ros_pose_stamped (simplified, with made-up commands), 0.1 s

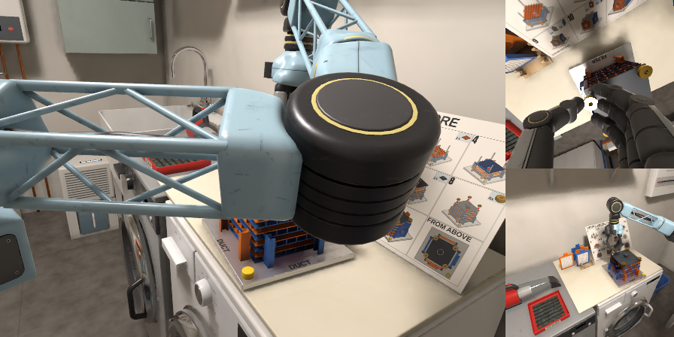R 664 -135 212, -7 0 -100, -77 -63 5, 21, tips 0 -21 175, 30 14 176, 0 23 178, -30 14 176. Base. Camera 92 -519 402, 71 60 -36, 65 -76 3
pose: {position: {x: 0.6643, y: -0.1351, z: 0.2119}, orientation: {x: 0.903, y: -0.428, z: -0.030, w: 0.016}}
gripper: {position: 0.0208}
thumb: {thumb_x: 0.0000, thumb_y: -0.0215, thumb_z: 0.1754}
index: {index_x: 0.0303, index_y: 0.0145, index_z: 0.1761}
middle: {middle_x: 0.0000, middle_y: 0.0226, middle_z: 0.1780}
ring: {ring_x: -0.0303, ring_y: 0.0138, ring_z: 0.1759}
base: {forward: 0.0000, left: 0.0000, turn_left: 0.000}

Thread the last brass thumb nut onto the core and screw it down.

pose: {position: {x: 0.6637, y: -0.1353, z: 0.2061}, orientation: {x: 0.903, y: -0.428, z: -0.030, w: 0.016}}
gripper: {position: 0.0062}
thumb: {thumb_x: 0.0000, thumb_y: -0.0139, thumb_z: 0.1731}
index: {index_x: 0.0303, index_y: 0.0144, index_z: 0.1761}
middle: {middle_x: 0.0000, middle_y: 0.0092, middle_z: 0.1734}
ring: {ring_x: -0.0303, ring_y: 0.0137, ring_z: 0.1759}
base: {forward: 0.0001, left: -0.0001, turn_left: 0.000}
